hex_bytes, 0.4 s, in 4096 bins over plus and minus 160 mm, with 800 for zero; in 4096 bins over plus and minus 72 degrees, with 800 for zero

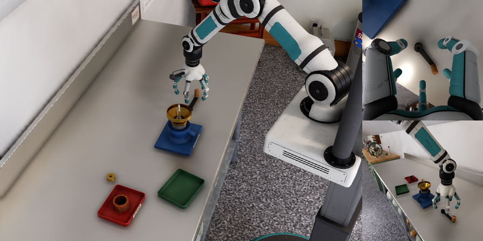R 51 1250 1617, 0 100 0, 35 -1 94, 108, tips 0 -62 147, 59 -19 147, 36 50 147, -36 50 147, -59 -19 147. Base. Camera 1335, 0 66 75, 100 0 0

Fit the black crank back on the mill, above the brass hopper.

7FA7E6A0A800800800508800800800800800800800800800800800800800800800800800800
